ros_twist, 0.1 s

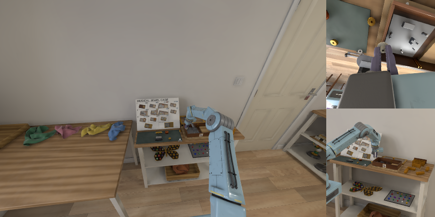R 748 -103 889, 18 9 -98, 43 -90 0, 10. Base. Camera 29 176 1534, 85 -8 -52, -10 -100 0

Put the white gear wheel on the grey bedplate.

twist: {linear: {x: 0.017, y: -0.215, z: 0.002}, angular: {x: 0.00, y: -0.04, z: 0.69}}
gripper: {position: 0.006}
cmd_vel: {linear: {x: 0.000, y: 0.000}, angular: {z: 0.00}}
